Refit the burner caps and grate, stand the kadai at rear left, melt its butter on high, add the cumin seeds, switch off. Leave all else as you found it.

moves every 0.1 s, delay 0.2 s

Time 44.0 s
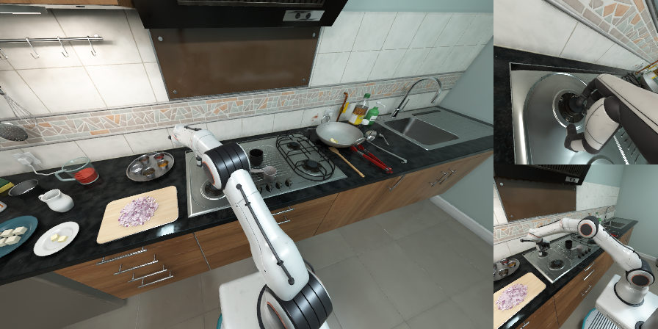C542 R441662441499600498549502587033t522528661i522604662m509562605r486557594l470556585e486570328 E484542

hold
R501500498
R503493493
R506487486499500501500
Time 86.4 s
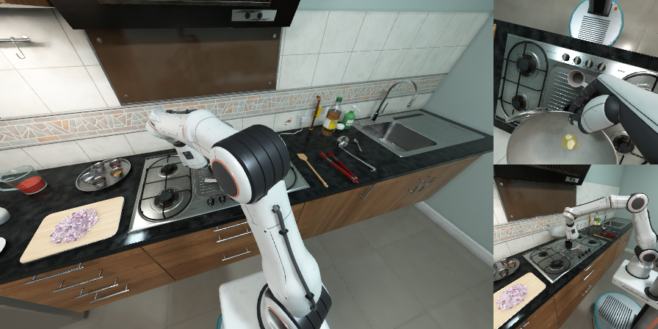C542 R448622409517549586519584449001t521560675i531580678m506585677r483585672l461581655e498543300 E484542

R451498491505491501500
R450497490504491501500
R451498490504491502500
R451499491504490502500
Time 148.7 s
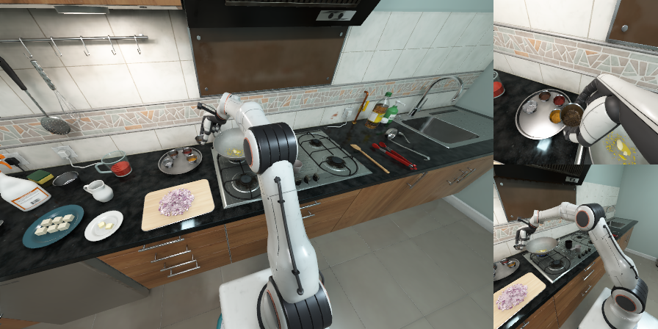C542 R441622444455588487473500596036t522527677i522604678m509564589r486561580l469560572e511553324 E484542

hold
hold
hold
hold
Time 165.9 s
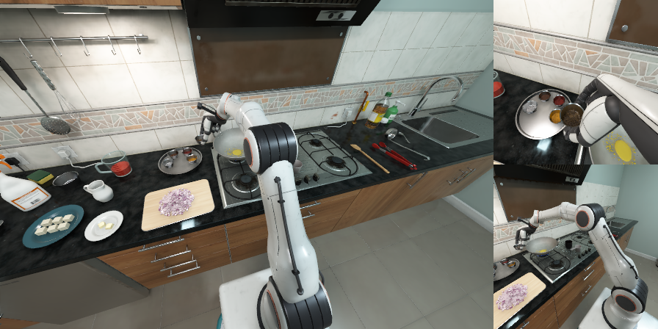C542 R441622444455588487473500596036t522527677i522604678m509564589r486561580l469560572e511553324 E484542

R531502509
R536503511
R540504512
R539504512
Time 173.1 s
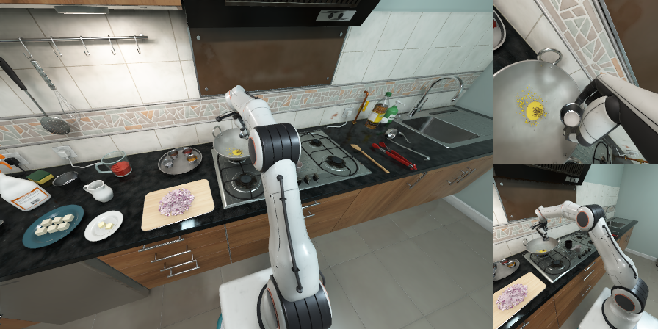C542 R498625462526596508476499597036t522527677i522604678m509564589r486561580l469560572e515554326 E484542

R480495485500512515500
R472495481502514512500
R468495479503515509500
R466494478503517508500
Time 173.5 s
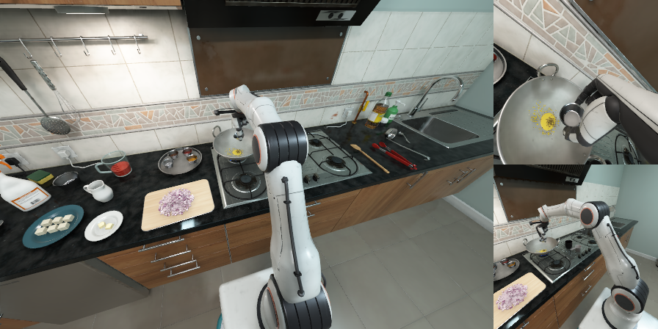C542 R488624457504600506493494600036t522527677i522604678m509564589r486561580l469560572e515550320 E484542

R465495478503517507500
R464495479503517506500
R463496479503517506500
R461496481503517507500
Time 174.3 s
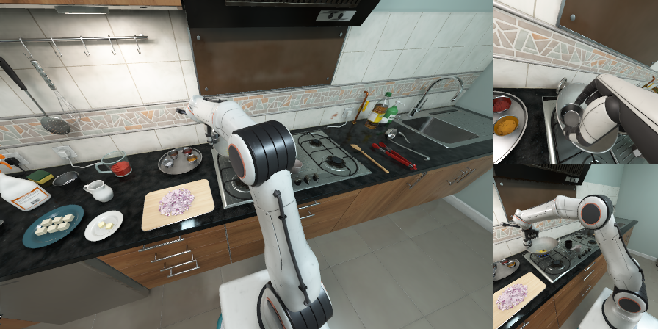C542 R454621441488597519544488589036t522527677i522604678m509564589r486561580l469560572e503546310 E484542

R458502487502517507500
R458502489503516507500
R456503489503516507500
R456504490503516507500
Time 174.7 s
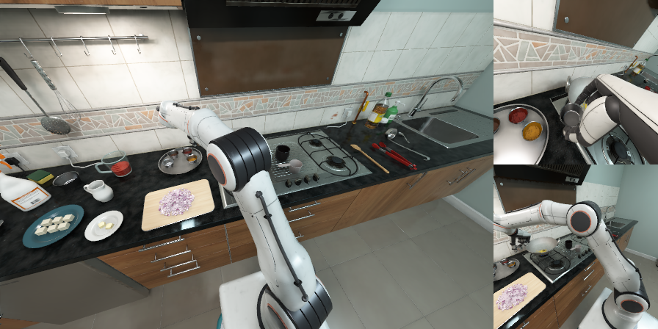C542 R435621437483595528567490574036t522527677i522604678m509564589r486561580l469560572e492552312 E484542

R456507491503516507500
R457513491503516507500
R459521491503515507500
R466531493503513506500
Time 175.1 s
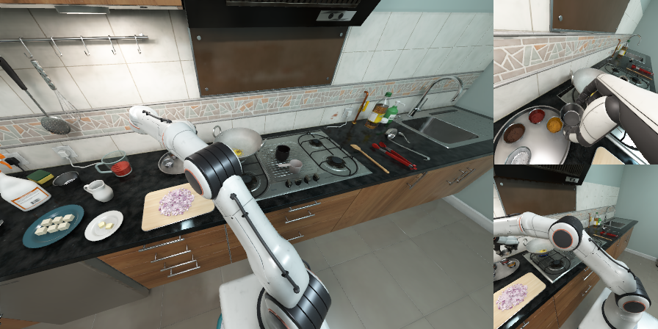C542 R413625433481591538585496552036t522527677i522604678m509564589r486561580l469560572e477566317 E484542

R475538495502509505500
R486541497501505503500
R493539498500502502500
R498529499500501501500
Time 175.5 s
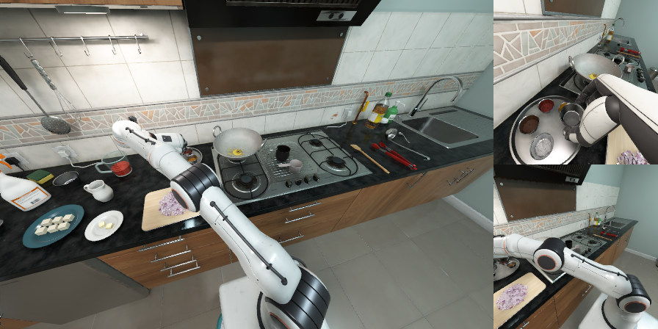C542 R404640432482589543591499541036t522527677i522604678m509564589r486561580l469560572e466583320 E484542

R501518499
R502506499
hold
hold
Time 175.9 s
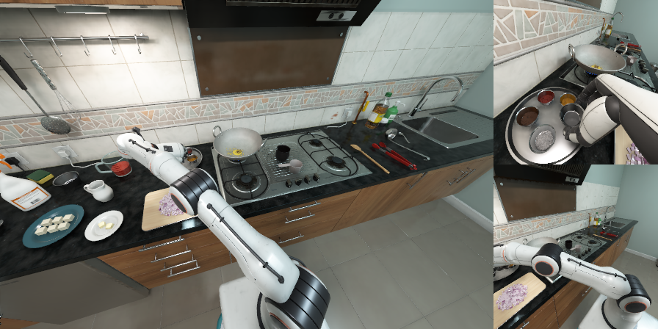C542 R403649432482588543592500540036t522527677i522604678m509564589r486561580l469560572e465586320 E484542

hold
hold
R502498500
hold
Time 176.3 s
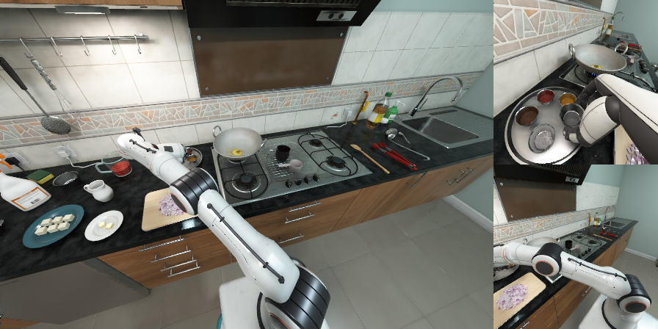C542 R403649432481588543592500540036t522527677i522604678m509564589r486561580l469560572e465585320 E484542

hold
hold
R501504499
R502511499
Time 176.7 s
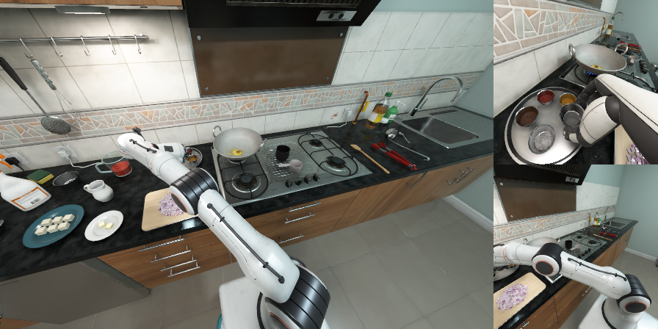C542 R403649432481589543592500540036t522527677i522604678m509564589r486561580l469560572e465586321 E484542

R502516499
R501517500
R501516499
R501514499
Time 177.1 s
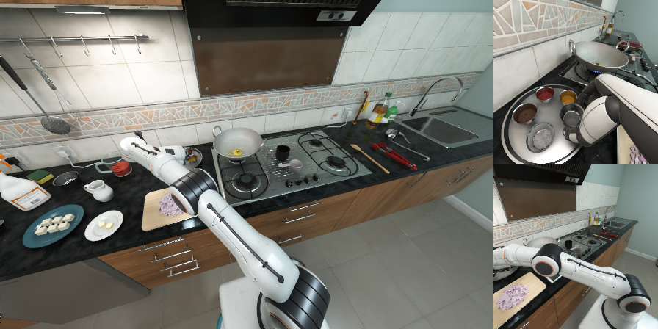C542 R403657432482589543592500540036t522527677i522604678m509564589r486561580l469560572e464587321 E484542

R502510499
R502509499
R502507499
R501505499
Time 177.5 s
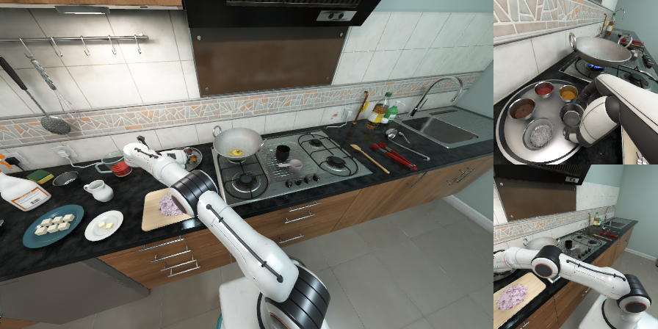C542 R403661432481588543592500540036t522527677i522604678m509564589r486561580l469560572e464589321 E484542

hold
hold
hold
R502499499t500506499i500495499
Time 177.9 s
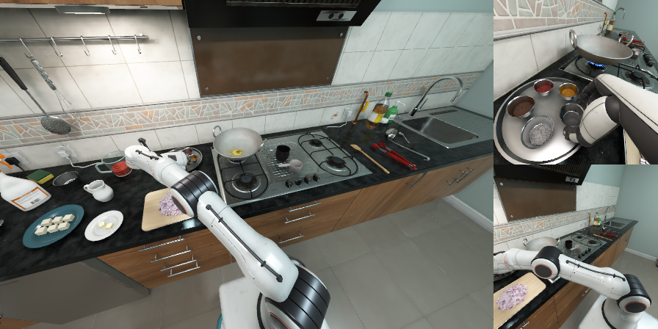C542 R403663432481589543592500540035t522527677i522603678m509564589r486561580l469560572e464589322 E484542

Rt500499500i500501500
hold
Rt500498500i500501500
Rt500498500i500502500
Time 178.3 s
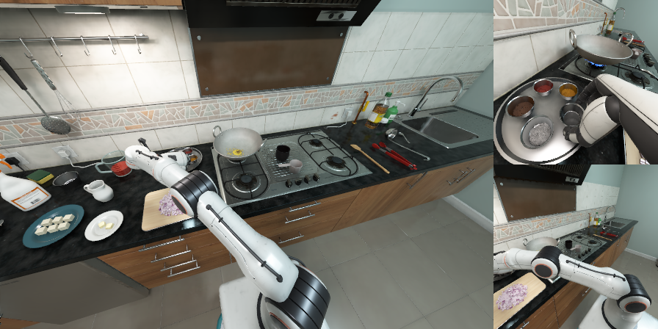C542 R403663432481589543592500540037t522526677i522605678m509564589r486561580l469560572e464589321 E484542

Rt500497500i500503500
Rt500493500i500508500m500498506r500499502l501497503
Ri500508500m500497510r500497509l500498504
Rm500498511r500499507l501497508
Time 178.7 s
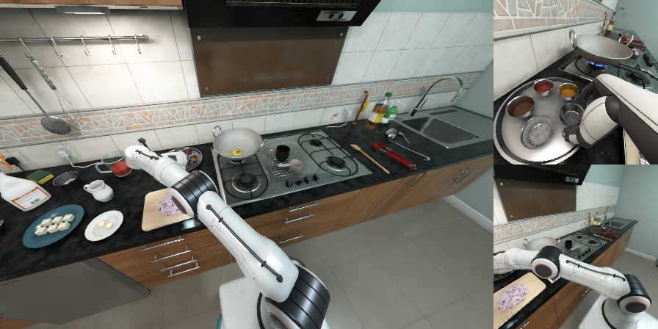C542 R403663432481589543592500540043t522522677i522609678m509564590r486560580l469559573e464589322 E484542

Rm500500509r500499504l501499505
Ri500501500m500500506r500500503
Rl500500502
R501494500m500500502r500500503l500500502
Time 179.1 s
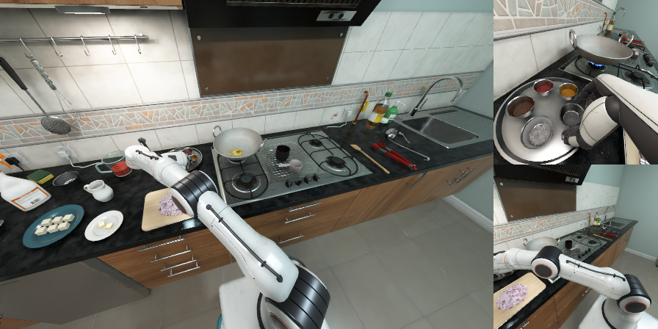C542 R403663432481589543592500540049t522518677i522615678m509561604r486558589l469556580e464589321 E484542

R501485500r500500503l500500502
R501475499r500500503l501500502
R502467499r500499502l501500502
R501469499r500499502
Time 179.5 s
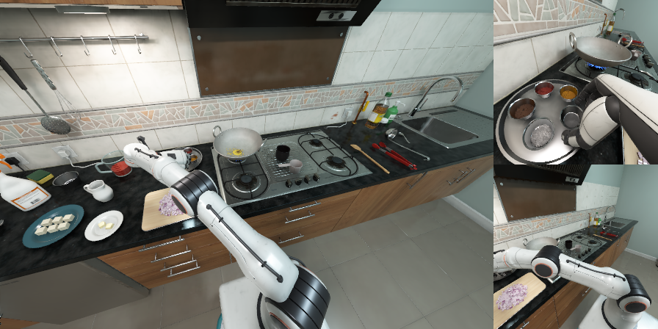C542 R403656432481588543592500540049t522518677i522615678m509562605r486558593l470556583e464587321 E484542

R501478499l500499501
R501490499
R501495500
hold
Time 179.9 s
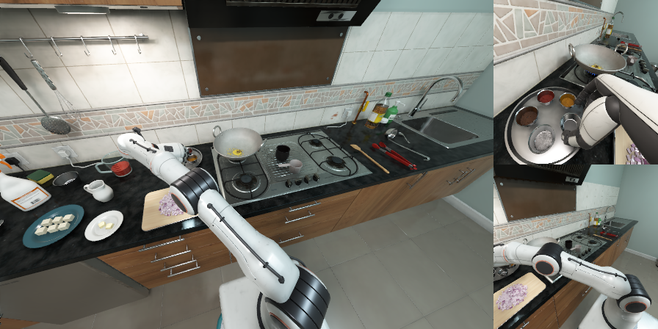C542 R403648432481589543592500540049t522518677i522615678m509562605r486557594l469555585e465585321 E484542

R502499499
hold
hold
R501489499
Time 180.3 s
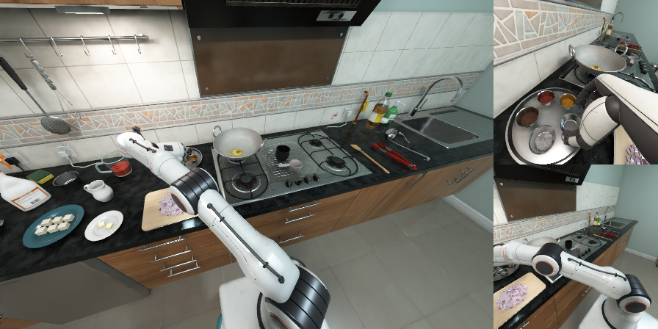C542 R403648432481589543592500540049t522518677i522615678m509562605r486557594l469555585e465585321 E484542

R502477499
R506462499500499500500
R511453498500497500500
R521455497499495499500
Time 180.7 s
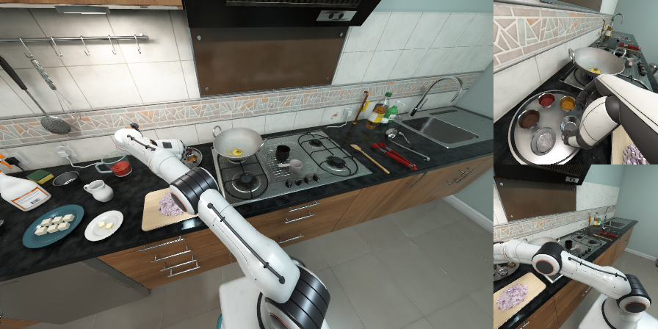C542 R404639432481589543591500541049t522518677i522615678m509562605r486557594l469555585e466583320 E484542

R531464495499493498500t500501500i500499500
R539475494499492497500t500507500i500493500
R543484493498491496500t500512500i500488500
R547492493498490496500t500512500i500488500
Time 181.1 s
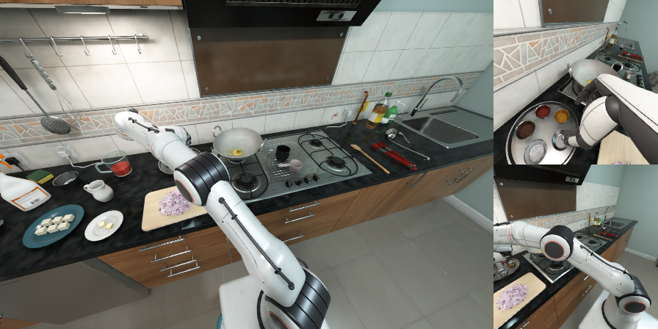C542 R415624430479589540587498550046t522520677i522612678m509562605r486557594l469555585e478563314 E484542

R551496492498488496500t500510500i500495500
R554498490498488496500t500502500i500497500m500500499r500500499
R556498491497488495500i499500500m499500500
R556499491497488495500t499500500
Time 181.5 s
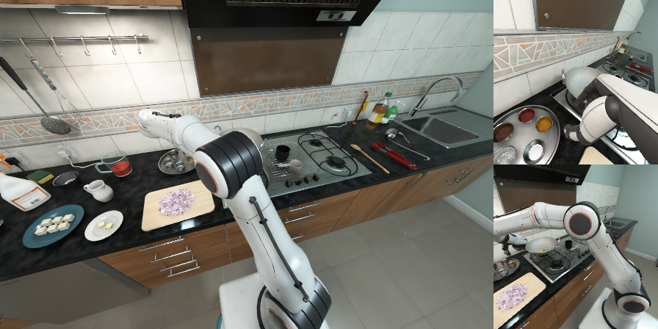C542 R436622426478592534576494564028t522532677i522602678m509562605r486557594l469555585e495547304 E484542

R556499491498488495500t500508499i501494499m500500499r500500499l501501499
R556499491498488495500t500501500i500499500m500500501r500500501l501500500
R554498491497488495500t500502500i500498500m500500501
R554498491497488495500t500508499i500492499m500501498r500501498l500500498
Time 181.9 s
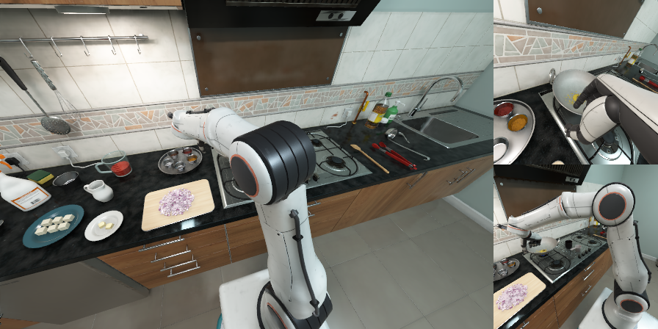C542 R460622422479594526562492578023t522535676i522599677m509561605r486557593l470556584e511537294 E484542

R555498491498487496500t500499500i500501500m500501500r499500500l500500501
R555498491498487496500t500497500i500501500r500500501l500500501
R555499491498488495500i499503501m500500502
R553499492498488495500
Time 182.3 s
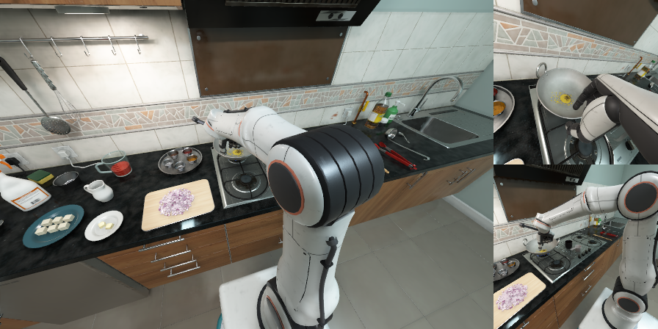C542 R483622418481596519545491589024t521536676i522599678m509562605r486557594l470555585e522534283 E484542

R551499492498488496500
R547498492498489496500i500499500
R545499492498490496500
R544499492498489496500
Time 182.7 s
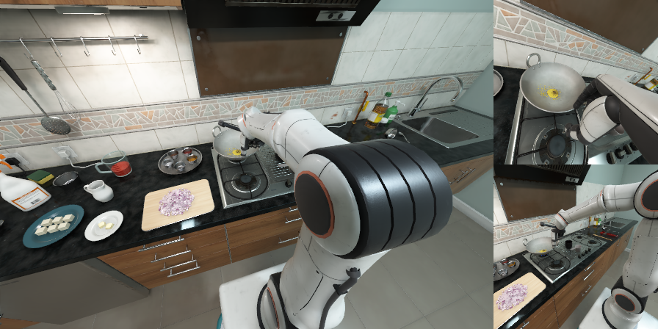C542 R505622414484598513528492596025t521534676i522600678m509562605r486557594l470555585e526533275 E484542

R543500492498489496500
R542499493499490496500
R542499493499490496500
R546499493498488496500
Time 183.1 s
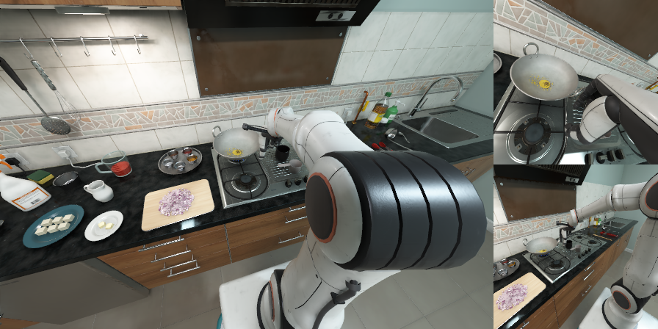C542 R526622410488599508510493599025t521534676i522599678m509562605r486557594l470555585e528533273 E484542

R549499492498488496500
R552500492498487495500
R552502491498487495500
R550509491498488495500
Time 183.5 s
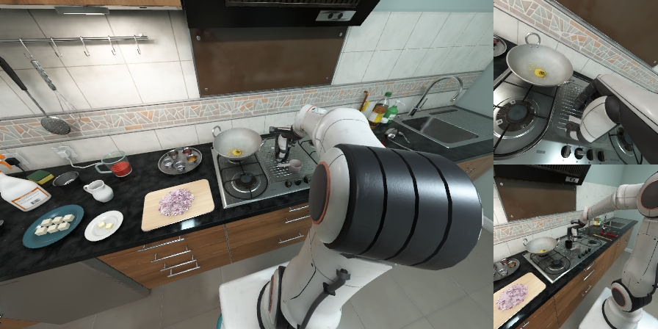C542 R545622407492600505494495600025t521534676i522599678m509562605r486557594l470555585e529533276 E484542

R547516492498489496500
R539527494498490496500
R529536495499493497500
R517540496499496498500
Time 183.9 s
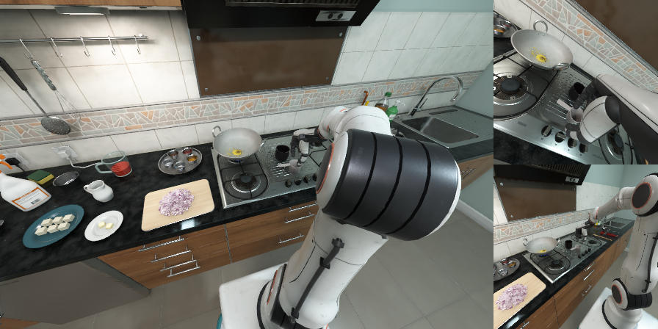C542 R565629403498600501477499597025t521534676i522599678m509562605r486557594l470555585e535534284 E484542

R509540497
R503531498500499499500
R500518499
R499507499
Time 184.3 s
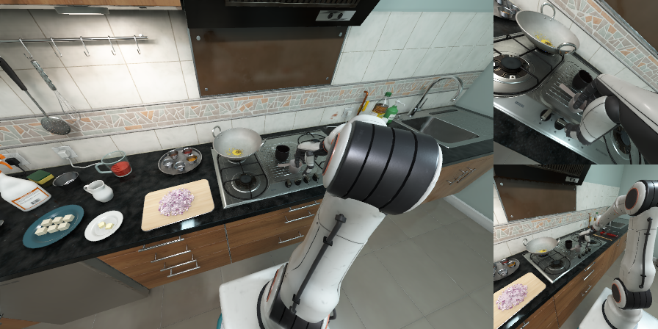C542 R570646402499600500473500596025t521534676i522599678m509562605r486557594l470555585e539536291 E484542

hold
hold
hold
hold
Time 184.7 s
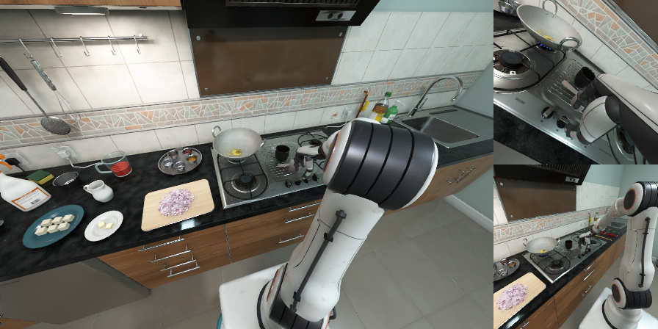C542 R570648402499600500473500596025t521534676i522599678m509562605r486557594l470555585e540536292 E484542

hold
R499500499
R498500499
hold
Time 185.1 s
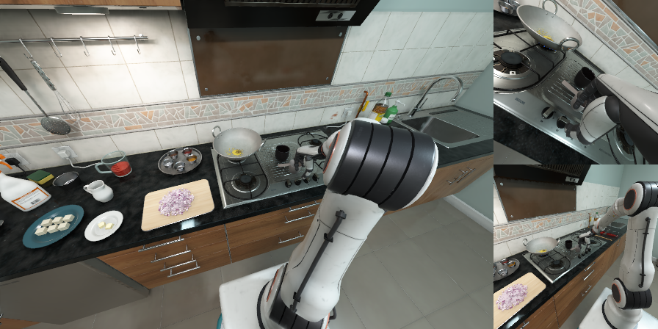C542 R570648402499600500473500596025t521534676i522599678m509562605r486557594l470555585e540536292 E484542

R499499500
hold
hold
R501504499t500504500i500494499
